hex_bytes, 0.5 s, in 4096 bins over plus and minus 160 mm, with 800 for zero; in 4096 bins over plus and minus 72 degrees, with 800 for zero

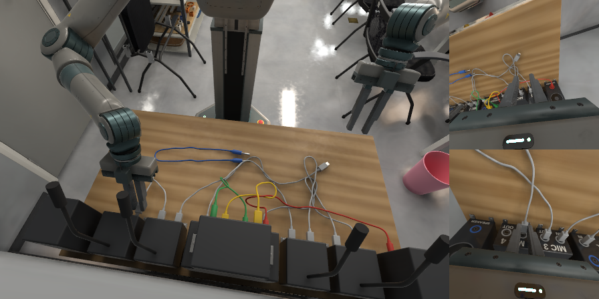R -249 638 203, -5 91 -41, 99 0 -13, 17. L 375 504 383, -14 89 -44, 95 -1 -31, 30. Base. Camera 693, 0 85 52, 100 0 0

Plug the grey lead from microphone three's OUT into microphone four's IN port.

7817FD83080A7F3809FFF800800800800800800C4E800800800
